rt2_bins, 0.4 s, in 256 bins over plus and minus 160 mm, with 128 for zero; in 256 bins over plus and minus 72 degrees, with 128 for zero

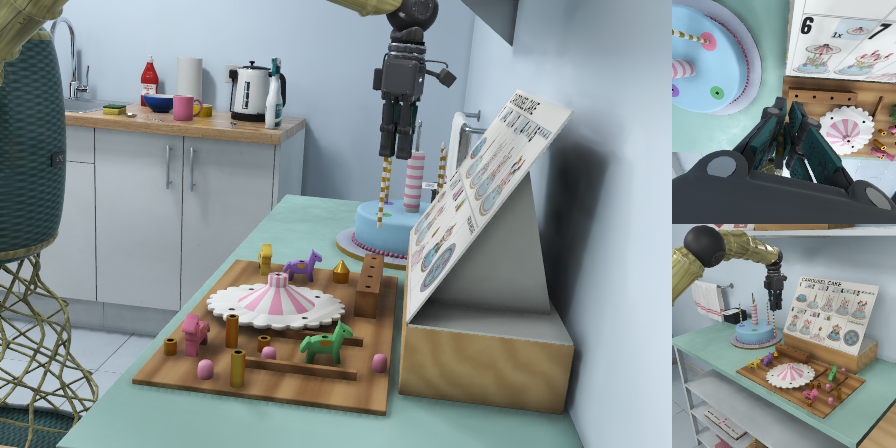R 900 -227 1081, -1 -1 -100, -28 -96 1, 7. Base. Camera 852 -1409 1244, -4 97 -25, 100 6 8

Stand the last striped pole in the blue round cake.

0 133 203 134 128 127 125 255 128 128 128
